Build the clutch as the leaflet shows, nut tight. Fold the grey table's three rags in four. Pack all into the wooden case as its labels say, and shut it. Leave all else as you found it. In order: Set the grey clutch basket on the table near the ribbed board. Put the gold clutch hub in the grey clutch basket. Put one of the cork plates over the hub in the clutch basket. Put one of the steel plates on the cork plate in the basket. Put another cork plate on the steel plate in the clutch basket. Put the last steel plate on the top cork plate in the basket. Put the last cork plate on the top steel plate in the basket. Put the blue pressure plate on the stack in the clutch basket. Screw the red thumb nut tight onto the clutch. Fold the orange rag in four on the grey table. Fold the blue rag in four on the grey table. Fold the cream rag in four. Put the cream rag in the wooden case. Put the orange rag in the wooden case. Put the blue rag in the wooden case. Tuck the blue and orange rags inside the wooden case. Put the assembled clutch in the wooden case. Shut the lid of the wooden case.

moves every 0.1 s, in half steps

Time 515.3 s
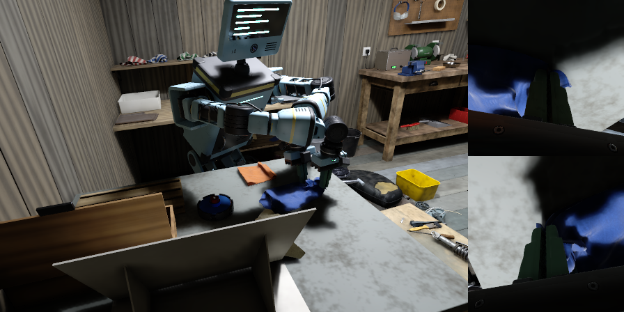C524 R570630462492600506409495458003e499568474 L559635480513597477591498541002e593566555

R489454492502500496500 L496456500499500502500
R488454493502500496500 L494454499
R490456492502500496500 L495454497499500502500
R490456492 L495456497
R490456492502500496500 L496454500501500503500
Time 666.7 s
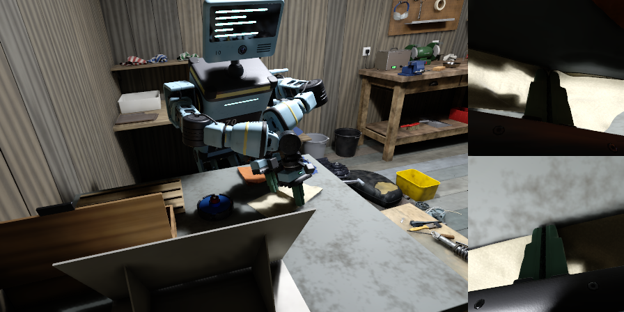C524 R546638445515597480421499439003e464574472 L529636467525591467579501561002e575563528

hold
hold
R500508500 L502504501
hold
hold
L500506500
R498506499
L500506500503500499500
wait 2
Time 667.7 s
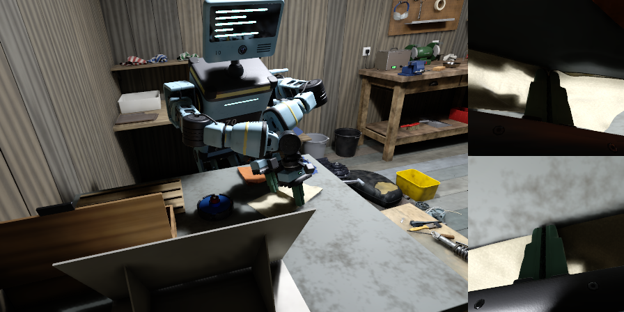C524 R546638445515597480421500439003e463574472 L529636467525591468579500561002e575563528

L500498500
L501496498
L506498494
L508500489
L508500489
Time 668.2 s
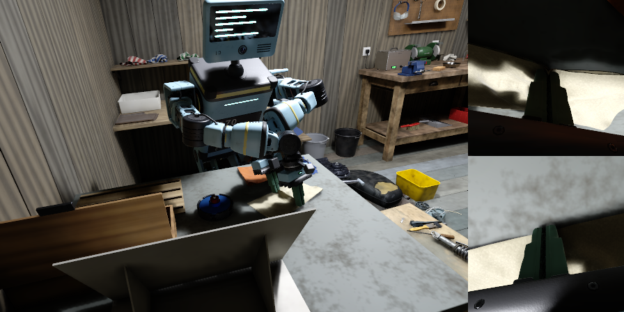C524 R546638445515597480421500439003e463574472 L530635466525592468579500561002e575563528

L505500491
hold
hold
hold
R500498500502500501500 L499496506
R500490500 L496492511
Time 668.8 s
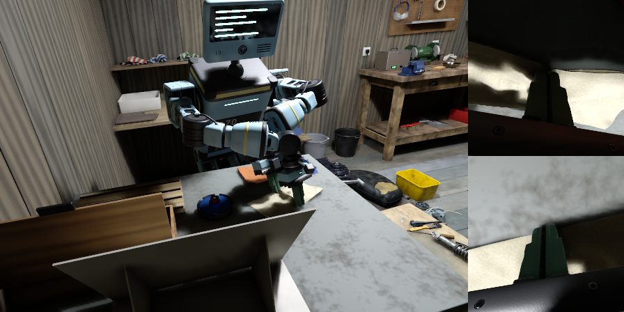C524 R546638445515597480421500439003e464574472 L531635465525592468579500561002e575563528

R501482498 L495490513
R500478500 L495488513
R498476499 L495482509
R498474499502500501500 L497476505
R500472500 L497472505500500500500
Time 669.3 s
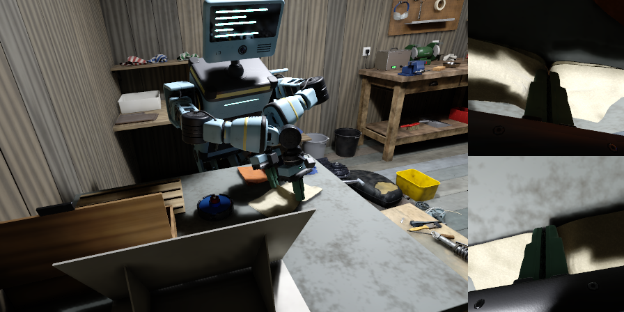C524 R546633445515597481421500439003e463571472 L530631468525591468579500561002e576560528

R500472500 L496472503
R500482500 L497482501
R500494500 L499494502500500500500
hold
hold
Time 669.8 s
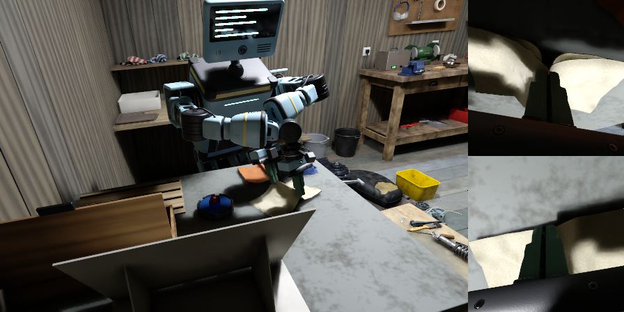C524 R546628445514597482421500439003e463569472 L529627468525591468579500561002e577558529

R500486500500502500500 L499488502
R499472502 L499474502
R499466502498502499500 L499468502
R499468502 L498468504500502500500
R499468502 L501470503
